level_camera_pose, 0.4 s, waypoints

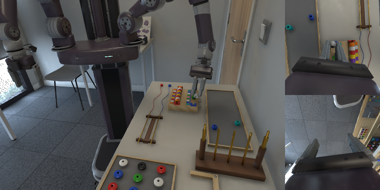R -534 316 739, 0 100 0, 100 0 -3, 94. L 220 422 735, -27 84 -48, -88 -1 48, 21. Base. Camera 519, -4 49 87, 100 8 0
R367579435500600500600500497094 L555606434473584452412499548021 B500500500

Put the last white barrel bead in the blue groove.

L554610442480571432404499528018
